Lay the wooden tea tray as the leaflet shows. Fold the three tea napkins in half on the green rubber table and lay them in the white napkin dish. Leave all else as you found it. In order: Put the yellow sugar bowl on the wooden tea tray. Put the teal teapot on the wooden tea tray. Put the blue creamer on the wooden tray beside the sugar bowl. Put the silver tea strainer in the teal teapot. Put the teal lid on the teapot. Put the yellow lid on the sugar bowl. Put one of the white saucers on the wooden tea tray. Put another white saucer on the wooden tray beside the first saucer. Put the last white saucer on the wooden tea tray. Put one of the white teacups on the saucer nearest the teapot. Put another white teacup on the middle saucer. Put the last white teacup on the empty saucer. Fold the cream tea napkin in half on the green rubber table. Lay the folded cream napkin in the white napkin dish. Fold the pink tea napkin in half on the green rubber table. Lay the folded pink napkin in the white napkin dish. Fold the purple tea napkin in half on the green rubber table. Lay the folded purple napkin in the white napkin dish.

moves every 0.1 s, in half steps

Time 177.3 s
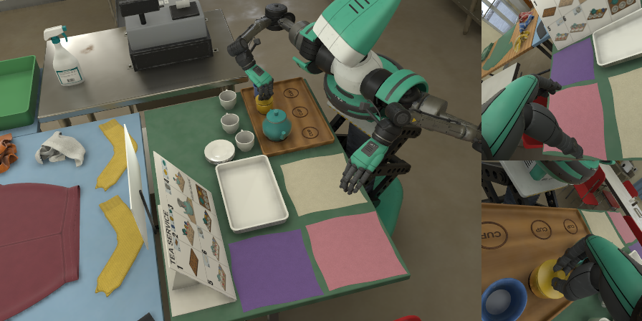C547 R503800617500600500580500441009t515533624i521555626m503557625r488550621l473552610e519764701 L568769478500600500582500558096t515512623i521394624m504394625r487393622l472396602e667753493

R502508501
R502510501
R500510500
R500510500
R500498500
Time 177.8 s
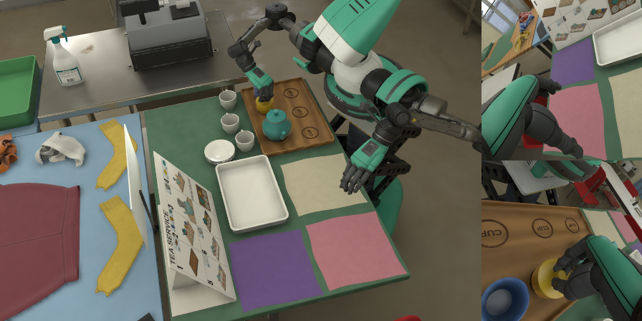C547 R503802617500600500580500441009t515533624i521555626m503557625r488550621l473552610e519764701 L568769478500600500582500558096t515512623i521394624m504394625r487393622l472396602e667753493

hold
Rt500512497i499491497m501495498
hold
hold
hold
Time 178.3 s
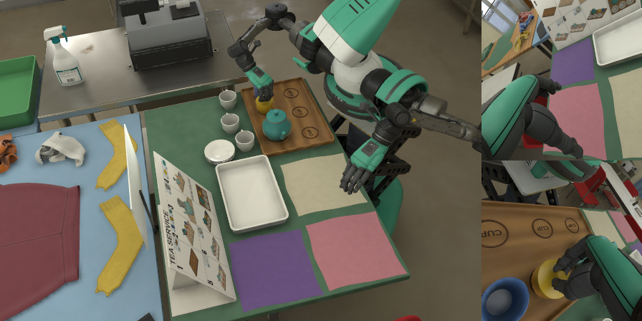C547 R503801618500600500580500441009t514532624i522555626m504558626r488550621l473552610e519764701 L568769478500600500582500558096t515512623i521394624m504394625r487393622l472396602e667753493

R500500500t502511497i499492497
Rt501505499i499497499m500498499
Rt500499500i500501500m500501500
Rt500499500i500501500r500501500l500501500
Rt500498500i500502500m500502500r500502500l500502500
Rt500498500i500502500m500502500r500503500l500504500
Rt500496500i500504500m500504500r500505500l500505500
Rt501492499i500513499m500509499r500511500l500515500
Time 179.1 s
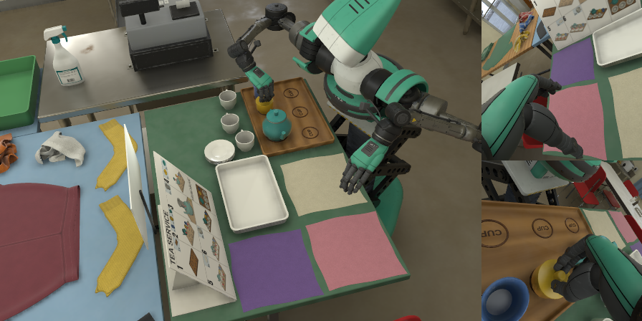C547 R503802617500600500580500441017t514528625i521559626m504562626r488554621l473556610e519764701 L568769478500600500582500558096t515512623i521394624m504394625r487393622l472396602e667753493

Rt501488499i500516499m500513499r500521501l500519500
Rt501491500i500514499m500511500r500518500l500514500
Rt500496500r500513500l501509499
Rl500506499
Rt500501500
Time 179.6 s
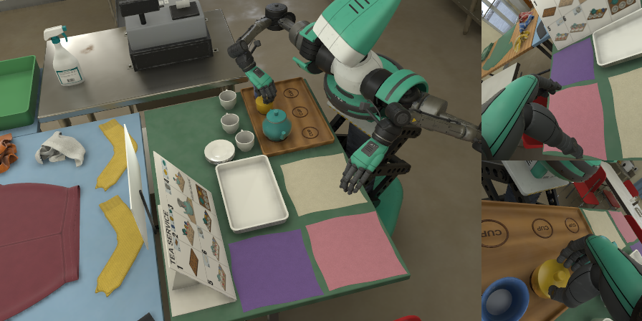C547 R503802617500600500580500441041t515519624i522574625m504574625r488574621l473574609e519764701 L568769478500600500582500558096t515512623i521394624m504394625r487393622l472396602e667753493

hold
hold
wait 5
R500492500
R500480500
R500470500
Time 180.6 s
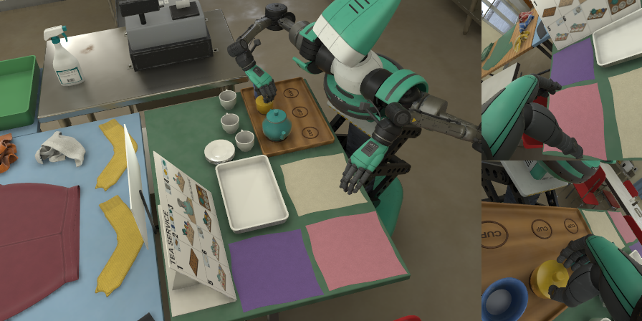C547 R503800617500600500580500441040t515519624i522575625m504574626r488574622l472577609e519764701 L568769478500600500582500558096t515512623i521394624m504394625r487393622l472396602e667753493

R498464499
R492464499500506500500
R486466497500514500500
R482470495500522500500
R478474496500526500500
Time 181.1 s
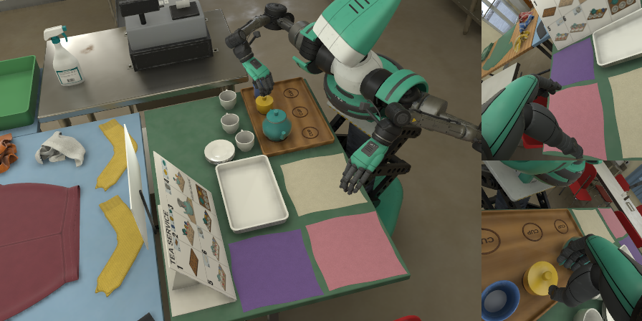C547 R500790617500600500574500433040t515519624i522575625m504574626r488575622l472577609e518763701 L568769478500600500582500558096t515512623i521394624m504394625r487393622l472396602e667753493

R474474494500528500500
R472474494500528500500
R473476492500528500500
R475476493500528500500
R474476494500528500500
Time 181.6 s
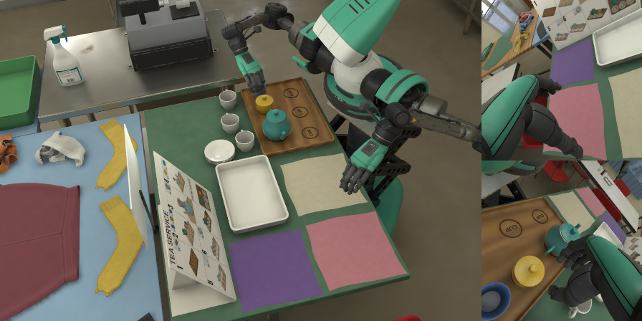C547 R493784615500600500554500416040t515519624i522575625m504574626r488575622l472577609e518762700 L568769478500600500582500558096t515512623i521394624m504394625r487393622l472396602e667753493

R474476494502528501500
R474476494502530501500
R475476493500528500500
R481480495500522500500
R486486497500516500500
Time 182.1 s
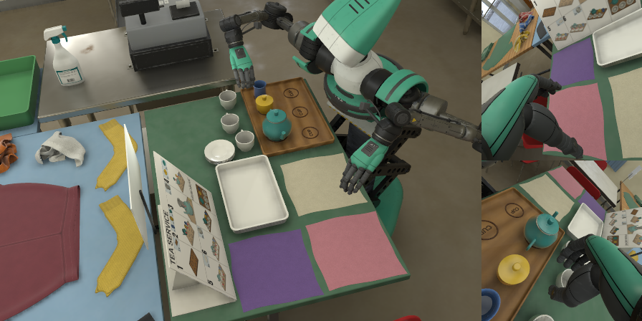C547 R486777614500600500531500405040t515519624i522575625m504574626r488575622l472577609e516761700 L568769478500600500582500558096t515512623i521394624m504394625r487393622l472396602e667753493

R492492499
hold
hold
hold
B500502500
B499510500
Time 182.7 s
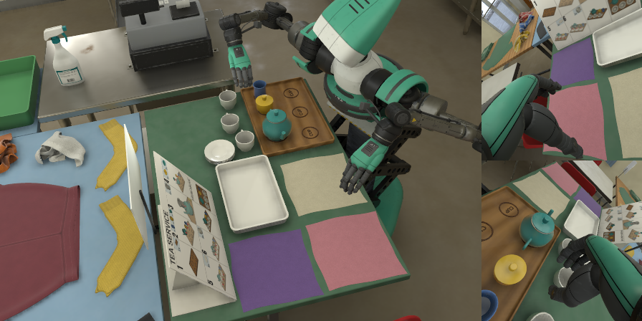C547 R485777613500600500528500404040t515519624i522575625m504574626r488575622l472577609e516761700 L568769478500600500582500558096t515512623i521394624m504394625r487393622l472396602e667753493

B499520500
B498531500
B498539500
B497546500
B497551500
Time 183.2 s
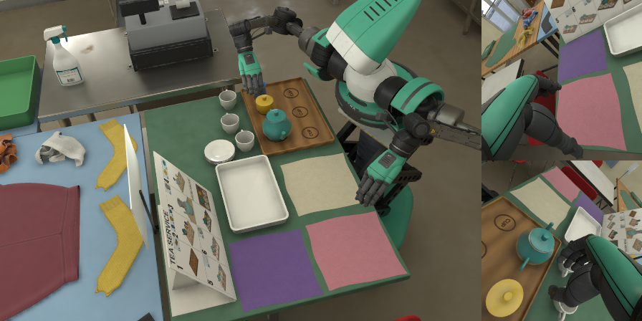C547 R496777600500600500528500404040t515519624i522575625m504574626r488575622l472577609e527761686 L579769464500600500582500558096t515512623i521394624m504394625r487393622l472396602e679753479

B497555500
B497556500
B496555500
B497551500
B497546500
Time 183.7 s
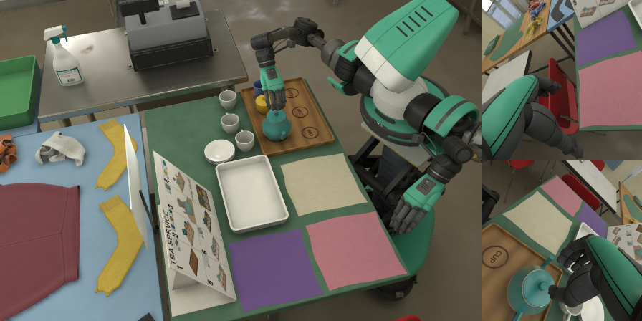C547 R516776576500600500528500404040t515519624i522575625m504574626r488575622l472577609e546761663 L599769440500600500582500558096t515512623i521394624m504394625r487393622l472396602e697753456

B498539500
B498531499
B499522500
B499511500
hold
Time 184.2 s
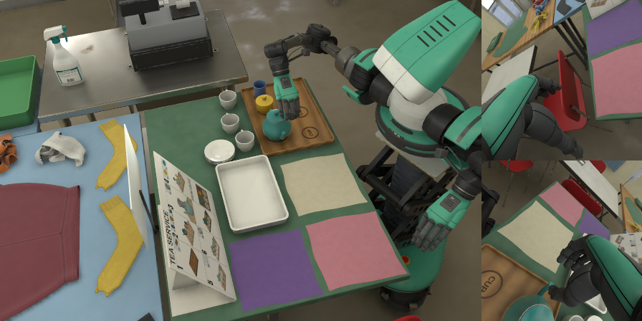C547 R525776564500600500528500404040t515519624i522575625m504574626r488575622l472577609e556761651 L608769428500600500582500558096t515512623i521394624m504394625r487393622l472396602e707753444

hold
hold
hold
hold
hold
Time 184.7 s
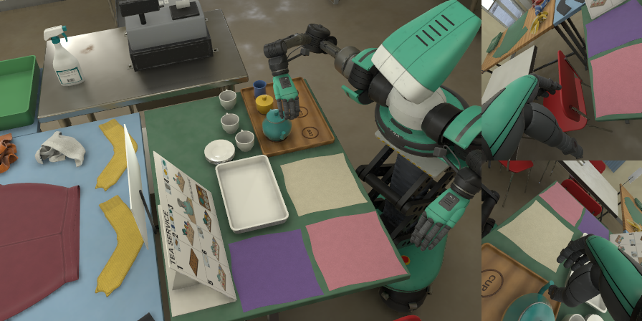C547 R525776565500600500527500404040t515519624i522575625m504574626r488575622l472577609e556761651 L608769429500600500582500558096t515512623i521394624m504394625r487393622l472396602e707753445

hold
hold
R500500500 L500500500
hold
R500502500e503490503 L500502500e505488504
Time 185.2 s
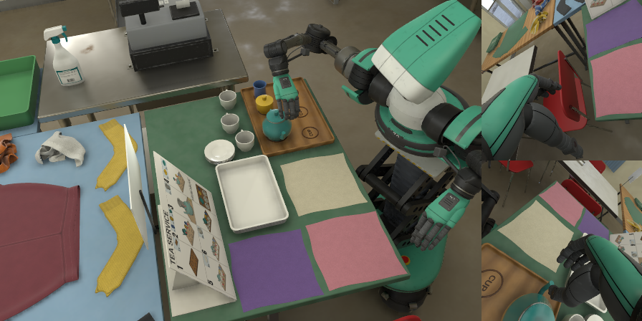C547 R525777565500600500527500404040t515519624i522575625m504574626r488575622l472577609e556761651 L608769429500600500582500558096t515512623i521394624m504394625r487393622l472396602e707753445

Re507482505 Le509480505
Re509476505 Le510476508
Re509476505 Le510476508
Re509474505 Le510474508
Re510468506 Le510466508
